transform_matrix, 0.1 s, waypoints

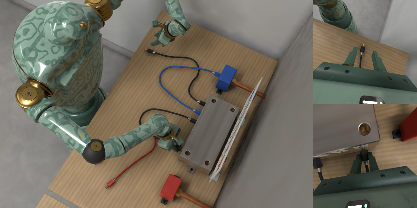R 623 -67 876, 47 0 -88, 0 -100 0, 21. L 295 343 951, -54 -7 -84, -12 99 0, 44. Base. Camera 709 -504 2415, -16 35 -92, 88 47 2
right matrix: 0.884 0.004 0.468 0.623 0.004 -1.000 0.001 -0.067 0.468 0.001 -0.884 0.876; gripper: 0.021
left matrix: -0.833 -0.124 -0.539 0.295 -0.104 0.992 -0.068 0.343 0.543 -0.001 -0.840 0.951; gripper: 0.044
base: 0.000 0.000 0.000

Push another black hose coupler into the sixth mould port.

right matrix: 0.876 0.002 0.482 0.637 0.007 -1.000 -0.008 -0.068 0.482 0.010 -0.876 0.874; gripper: 0.011
left matrix: -0.829 -0.129 -0.543 0.298 -0.108 0.992 -0.071 0.343 0.548 0.000 -0.836 0.951
base: 0.001 0.000 0.001
